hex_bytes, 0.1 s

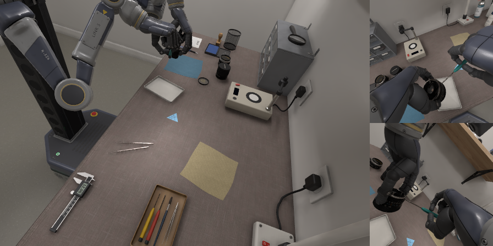R 15 377 638, 42 89 -17, 91 -42 3, 0, tips 18 36 107, 21 54 107, 7 46 63, -10 43 56, -22 42 51. L 19 409 743, -33 91 -26, -92 -24 30, 55, tips 15 -13 125, 23 -83 125, 6 -84 125, -10 -43 55, -22 -42 51. Camera 596, 12 75 65, 99 -16 0

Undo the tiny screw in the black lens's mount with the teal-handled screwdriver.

800800800800800800FE7800800800800800800800800800800800800800800800800800800800800800962800800800800800800800800800800800800800800800
